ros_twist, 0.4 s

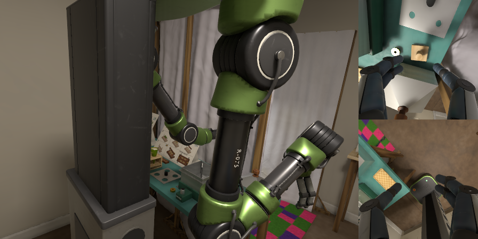R 391 -252 1072, 16 -2 -99, -57 -82 -8, 69, tips 0 -44 145, 12 43 147, -12 42 147. L 714 181 908, -5 -1 -100, 98 18 -5, 62, tips 0 40 145, 12 -39 147, -12 -39 146. Base. Camera -296 -444 1436, 65 72 -23, 75 -66 6

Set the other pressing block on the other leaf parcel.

right_twist: {linear: {x: -0.001, y: 0.000, z: 0.000}, angular: {x: 0.00, y: 0.00, z: 0.00}}
right_gripper: {position: 0.069}
right_thumb: {thumb_x: 0.000, thumb_y: 0.000, thumb_z: 0.000}
right_index: {index_x: 0.000, index_y: 0.000, index_z: 0.000}
right_middle: {middle_x: 0.000, middle_y: 0.000, middle_z: 0.000}
left_twist: {linear: {x: 0.001, y: 0.000, z: -0.017}, angular: {x: 0.00, y: 0.01, z: 0.00}}
left_gripper: {position: 0.062}
left_thumb: {thumb_x: 0.000, thumb_y: 0.000, thumb_z: 0.000}
left_index: {index_x: 0.000, index_y: 0.000, index_z: 0.000}
left_middle: {middle_x: 0.000, middle_y: 0.000, middle_z: 0.000}
cmd_vel: {linear: {x: 0.000, y: 0.000}, angular: {z: 0.000}}
